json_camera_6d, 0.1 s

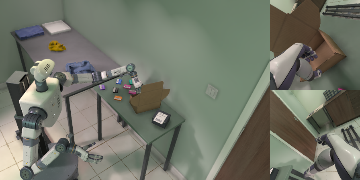R -241 388 1504, 81 -4 59, 49 60 -63, 96, tips 15 -12 123, 21 106 124, 4 106 125, -13 107 122, -28 104 102. L 24 13 2057, 16 68 71, -40 -62 68, 38, tips 14 -20 124, 21 -73 125, 4 -73 125, -12 -74 122, -27 -76 109. Base. Camera 2242, 9 -76 -64
{"right": {"position": [-0.241, 0.388, 1.504], "rotation": [0.335, -0.796, -0.504, 0.488, 0.604, -0.630], "gripper": 0.096, "thumb": [0.015, -0.012, 0.123], "index": [0.021, 0.106, 0.124], "middle": [0.004, 0.106, 0.125], "ring": [-0.013, 0.107, 0.122], "little": [-0.028, 0.104, 0.102]}, "left": {"position": [0.024, 0.013, 2.057], "rotation": [-0.901, 0.394, -0.180, -0.404, -0.615, 0.677], "gripper": 0.038, "thumb": [0.014, -0.020, 0.124], "index": [0.021, -0.073, 0.125], "middle": [0.004, -0.073, 0.125], "ring": [-0.012, -0.074, 0.122], "little": [-0.027, -0.076, 0.109]}, "base": [0.000, 0.000, 0.000]}

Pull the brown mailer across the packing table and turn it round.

{"right": {"position": [-0.241, 0.388, 1.504], "rotation": [0.335, -0.796, -0.504, 0.488, 0.604, -0.630], "gripper": 0.096, "thumb": [0.015, -0.012, 0.123], "index": [0.021, 0.106, 0.124], "middle": [0.004, 0.106, 0.125], "ring": [-0.013, 0.107, 0.122], "little": [-0.028, 0.104, 0.102]}, "left": {"position": [0.023, 0.021, 2.064], "rotation": [-0.901, 0.395, -0.182, -0.406, -0.614, 0.677], "gripper": 0.038, "thumb": [0.015, -0.020, 0.124], "index": [0.021, -0.073, 0.125], "middle": [0.004, -0.073, 0.125], "ring": [-0.012, -0.074, 0.122], "little": [-0.028, -0.076, 0.109]}, "base": [0.000, 0.000, 0.000]}
